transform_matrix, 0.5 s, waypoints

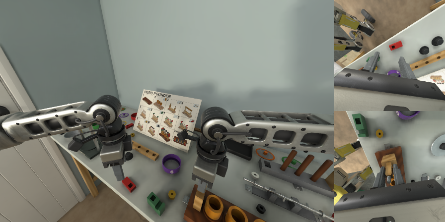R 354 -28 137, -1 -1 -100, 96 -27 -1, 21. L 329 230 151, 0 0 -100, 87 49 0, 55. Base. Camera 129 24 477, 87 23 -44, 26 -97 0
right matrix: 0.272 0.962 -0.009 0.354 0.962 -0.272 -0.008 -0.028 -0.011 -0.007 -1.000 0.137; gripper: 0.021
left matrix: -0.490 0.871 -0.004 0.329 0.871 0.490 -0.001 0.230 0.001 -0.004 -1.000 0.151; gripper: 0.055
base: 0.000 0.000 0.000

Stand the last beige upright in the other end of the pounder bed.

right matrix: 0.272 0.962 -0.009 0.354 0.962 -0.272 -0.007 -0.028 -0.009 -0.006 -1.000 0.183
left matrix: -0.491 0.871 -0.003 0.328 0.871 0.491 -0.001 0.230 0.000 -0.004 -1.000 0.152
